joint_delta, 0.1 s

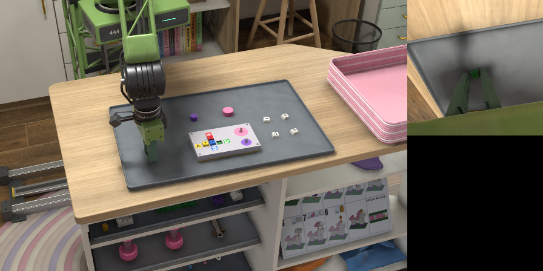R joints 14 45 104 0 31 -100, 833 -197 10, 0 0 -100, -100 9 0, 23. Torso joints 588. Base. Camera 1921 -579 1004, -70 34 -63, 44 90 0

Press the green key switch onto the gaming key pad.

R500501500500498500499 B500500500
